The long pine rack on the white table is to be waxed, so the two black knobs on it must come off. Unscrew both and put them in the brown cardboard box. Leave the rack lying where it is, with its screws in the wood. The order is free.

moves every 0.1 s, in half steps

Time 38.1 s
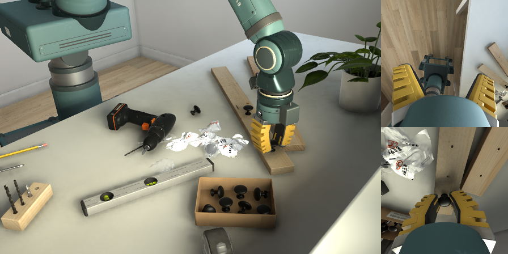C530 R539612421501600500583500555021e496505464 L499542619500600500559500419087e426452619

R500502500500388500500
R500502500500386500500
R500502500500388500500
R500502500500390500500
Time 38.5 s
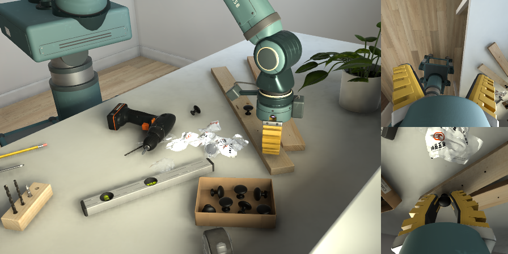C530 R539612421500600500515500599021e492505459 L499542619500600500559500419087e426452619

R500502500500388500500
R500502500500386500500
R500502500500390500500
R500502500500386500500
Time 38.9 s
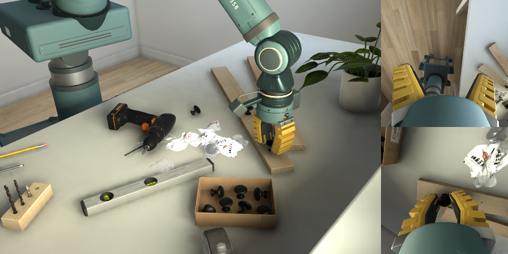C530 R539612421500600500438500578021e488506455 L499542619500600500559500419087e426452619

R500502500500386500500
R500502500500390500500
R500502500500388500500
R500502500500388500500
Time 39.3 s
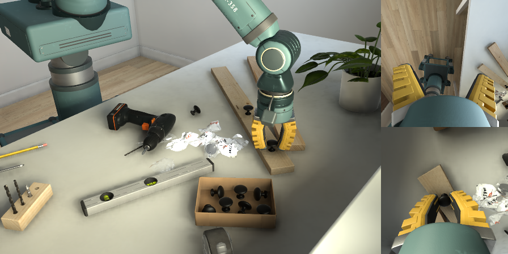C530 R539612420500600500401500516021e484507452 L499542619500600500559500419087e426452619

R500502500500388500500
R500502500500392500519
R500502500500420500500
R500502500500454500500
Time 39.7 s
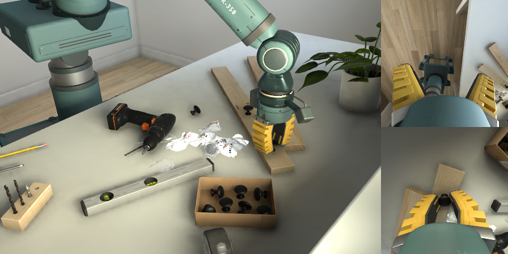C530 R539612420500600500420500440021e481509449 L499542619500600500559500419087e426452619

R500502500500480500500
R500500500
hold
hold
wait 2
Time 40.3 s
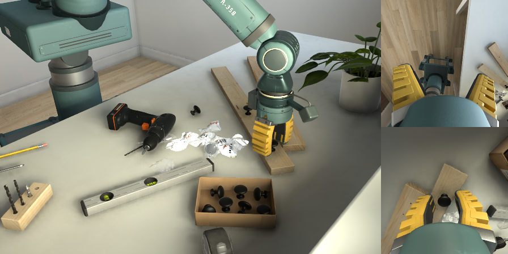C530 R539612420500600500429500430040e480510448 L499542619500600500559500419087e426452619

R500500500500546500500
R500500500500592500500
R500498500500612500500e514492511
R500500500500612500500
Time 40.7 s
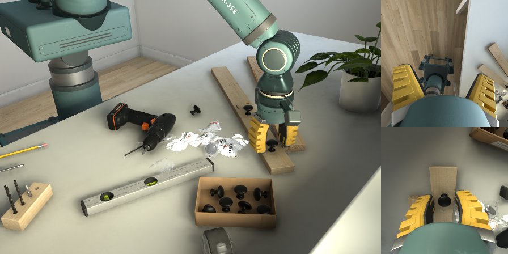C530 R539612420500600500403500476040e482508450 L500542619500600500559500419087e426452619

R500500500500614500500
R500500500500610500500
R500500500500610500500
R500500500500614500500
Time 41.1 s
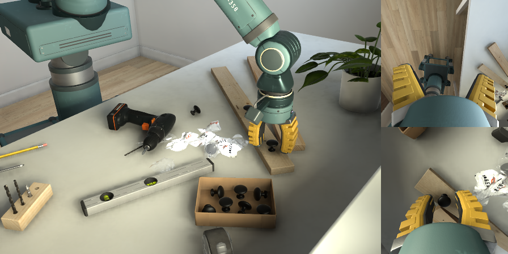C530 R539612420500600500412500547040e486506454 L499542619500600500559500419087e426452619

R500500500500612500500
R500500500500614500500
R500500500500612500500
R500500500500610500500
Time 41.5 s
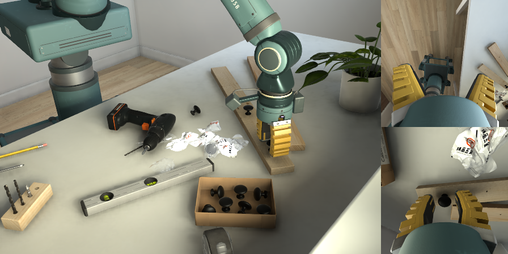C530 R539612420500600500477500597040e490505458 L499542619500600500559500419087e426452619

R500500500500610500500
R500500500500610500500
R500500500500610500500
R500500500500612500500
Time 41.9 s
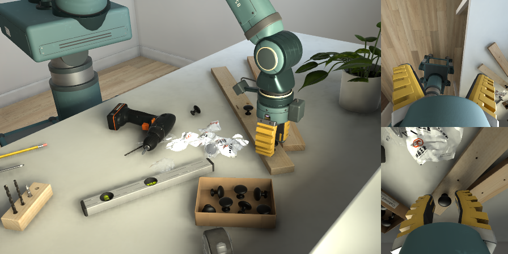C530 R539612420500600500565500576040e495505463 L499542619500600500559500419087e426452619

R500500500500612500500
R499500501500614500500
R499500501500610500500
R500500500500610500500
